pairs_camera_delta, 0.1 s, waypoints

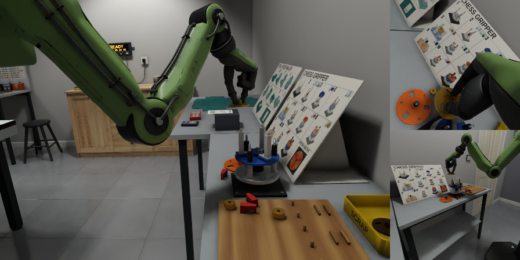R 122 -87 758, 5 96 27, 87 -18 47, 3, tips 15 33 124, 16 59 125, 6 45 63, -10 43 55. Base. Camera 352, -5 -96 -27

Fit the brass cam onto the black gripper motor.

position x=+0 y=+0 z=+0 rotation rx=+0.1 ry=+0.4 rz=+0.1 grip=-3 thumb thumb_x=+1 thumb_y=+10 thumb_z=-3 index index_x=+1 index_y=-9 index_z=-3 middle middle_x=+0 middle_y=+0 middle_z=+0 ring ring_x=+0 ring_y=-1 ring_z=+0 | base forward=+0 left=+0 turn_left=-2.6
